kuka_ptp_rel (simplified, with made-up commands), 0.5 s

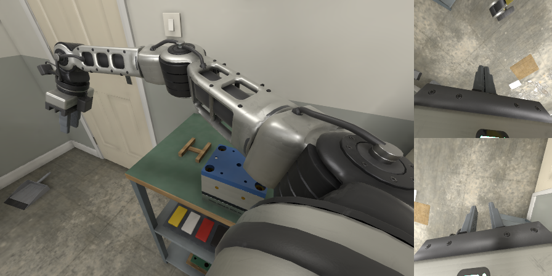R joints 100 23 -103 45 -66 65 -14, 673 -175 174, 33 31 -89, 54 -84 -9, 26. L joints 105 67 -81 124 108 -105 105, 337 259 222, 1 0 -100, -71 70 -1, 0. Torso joints 396. Base. Head -54 36. Camera 91 -70 445, 47 -65 -59, -81 -59 0

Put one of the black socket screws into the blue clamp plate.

R: PTP_REL {A1 0.13, A2 0.49, A3 -0.08, A4 0.82, A5 -0.13, A6 -0.16, A7 0.31}
L: PTP_REL {A1 0.03, A2 0.12, A3 0.04, A4 0.11, A5 0.04, A6 0.00, A7 0.00}
L: GRIP(5.0)
SET_base({forward -0.1, left 0.0, turn_left -16.51})
